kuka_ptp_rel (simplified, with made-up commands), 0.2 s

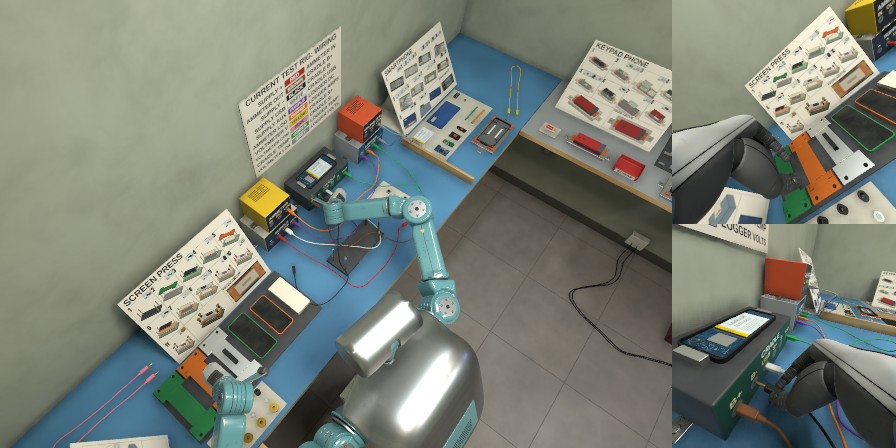R joints 135 45 -125 88 -121 79 -31, 719 -407 40, 54 0 -84, 0 -100 0, 0, tips 16 36 124, 16 58 125, 7 45 62. L joints 152 72 -83 123 -84 99 -125, 470 309 224, 0 -3 -100, -100 -7 0, 11, tips 15 -28 124, 15 -65 126, 6 -43 74. Torso joints 91. Base. Camera 51 343 1474, 34 -41 -85, -77 -63 -1

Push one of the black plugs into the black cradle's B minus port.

R: PTP_REL {A1 -0.40, A2 -0.63, A3 0.19, A4 -1.32, A5 0.23, A6 -0.40, A7 -0.51}
R: GRIP(0.0)
